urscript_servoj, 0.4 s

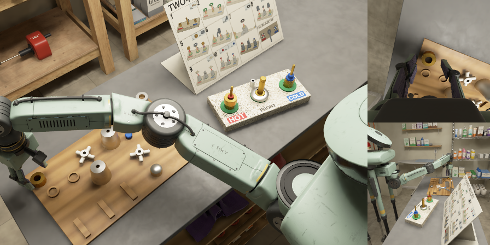R joints -7 107 -94 44 105 -100 37, 809 333 59, 0 0 -100, 26 -97 0, 57. Torso joints 580. Base. Camera 172 435 943, 40 -44 -80, -75 -66 -1
servoj([-0.1266, 1.8757, -1.6402, 0.7622, 1.8299, -1.7468, 0.6402])
rq_move(134)
set_torso([0.580])
set_base([0.000, 0.000, 0.0000])

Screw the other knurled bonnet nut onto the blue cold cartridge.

servoj([-0.1058, 1.8430, -1.6381, 0.8077, 1.8113, -1.7153, 0.6600])
rq_move(193)
